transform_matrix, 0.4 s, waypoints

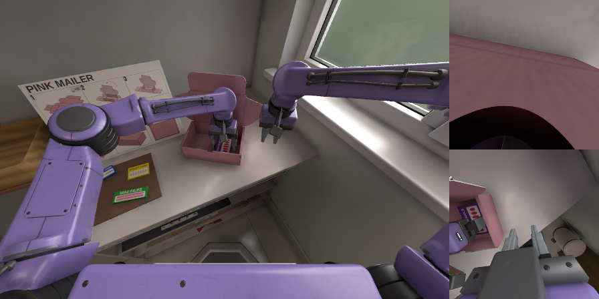R 477 -154 120, 8 -2 -100, -17 -99 0, 30. L 529 5 21, -1 0 -100, -17 -99 0, 77. Base. Head 0 52. Camera 126 0 499, 62 0 -78, 0 -100 0
right matrix: 0.982 -0.167 0.084 0.477 -0.166 -0.986 -0.018 -0.154 0.086 0.004 -0.996 0.120; gripper: 0.030
left matrix: 0.985 -0.172 -0.006 0.529 -0.172 -0.985 0.003 0.005 -0.007 -0.002 -1.000 0.021; gripper: 0.077
base: 0.000 0.000 0.000
head: 0.000 0.901

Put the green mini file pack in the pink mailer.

right matrix: 0.982 -0.167 0.084 0.476 -0.166 -0.986 -0.018 -0.154 0.086 0.004 -0.996 0.120
left matrix: 0.965 -0.263 -0.001 0.538 -0.263 -0.965 0.002 0.053 -0.001 -0.002 -1.000 0.110
